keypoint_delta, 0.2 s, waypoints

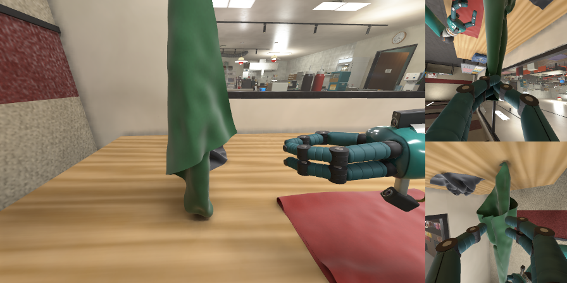R 132 96 205, -88 21 44, -45 1 -90, 30, tips 0 -24 145, 12 23 146, -12 23 146. L -50 -240 262, 78 49 38, -43 0 90, 0, tips 0 4 146, 12 -1 147, -12 -9 149. Base. Head -5 22. Camera 1082, 0 38 93, 100 0 0

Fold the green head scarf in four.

Rt500500500i500500500m500500500 L500500500498500504502500496t500492497i500505498m500513495 B500500500
